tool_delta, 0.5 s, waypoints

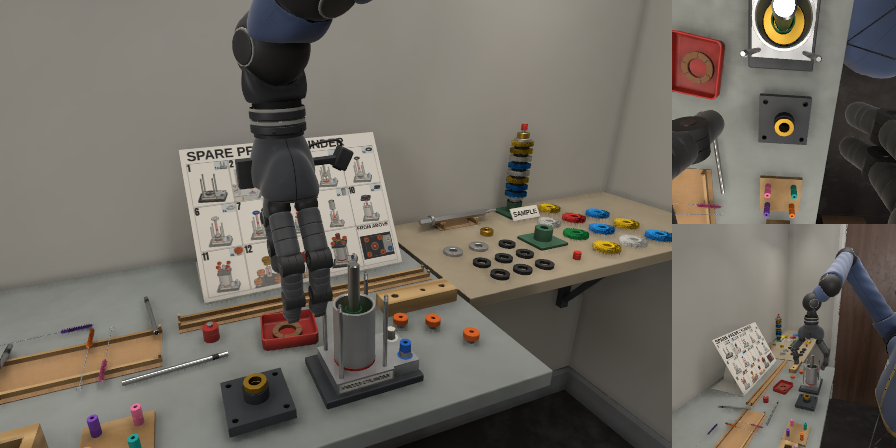R -61 256 475, 1 100 0, 35 -1 -94, 96, tips 0 -60 176, 15 58 178, -15 58 178. Base. Camera 1234, -1 36 93, 100 2 0

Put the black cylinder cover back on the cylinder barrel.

R440504588500499500501t500499500i500500500m500500500 B500500500
